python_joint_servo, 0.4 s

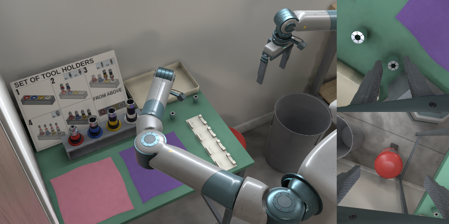R joints 104 54 -88 116 -77 98 -117, 526 -284 208, 0 0 -100, 0 100 0, 128. L joints 86 22 -90 74 -102 88 -90, 744 148 38, 11 9 -99, -60 80 1, 43. Torso joints 670. Base. Camera -102 800 1366, 49 -42 -77, -64 -77 1
right.servo_j([1.817, 0.936, -1.541, 2.016, -1.341, 1.711, -2.043])
right.gripper.move(0.128)
left.servo_j([1.493, 0.385, -1.566, 1.291, -1.780, 1.528, -1.579])
left.gripper.move(0.043)
torso.move(0.670)
base.move(0.000, 0.000, 0.000)

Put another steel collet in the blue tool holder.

left.servo_j([1.493, 0.385, -1.565, 1.291, -1.780, 1.528, -1.580])
left.gripper.move(0.000)
